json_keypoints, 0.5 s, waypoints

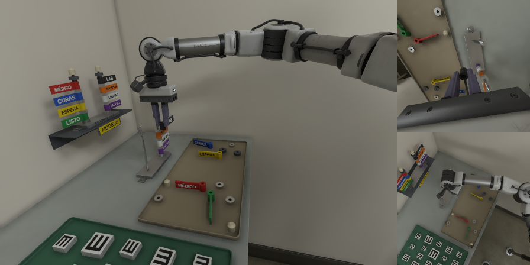R 813 186 172, -1 0 -100, 82 57 -1, 19. Camera 256 467 381, 73 -57 -38, -63 -78 -5
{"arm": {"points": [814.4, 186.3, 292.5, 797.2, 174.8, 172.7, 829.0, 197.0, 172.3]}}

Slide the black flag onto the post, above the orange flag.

{"arm": {"points": [885.8, 171.8, 337.7, 877.2, 165.3, 217.8, 893.1, 177.3, 217.7]}}
